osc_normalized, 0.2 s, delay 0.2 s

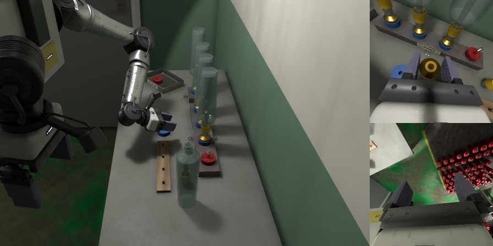R 363 -478 540, 0 0 -100, 0 -100 0, 94. L 413 271 111, 81 42 -41, 46 -89 0, 47. Base. Camera 627 -823 915, -11 80 -59, 99 15 2

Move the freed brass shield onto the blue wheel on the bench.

[0.000, 0.000, 0.000, 0.000, 0.000, 0.000, -1.00, -0.147, 0.117, -0.100, 0.001, -0.001, 0.053, 0.21, 0.000, 0.000, 0.000]
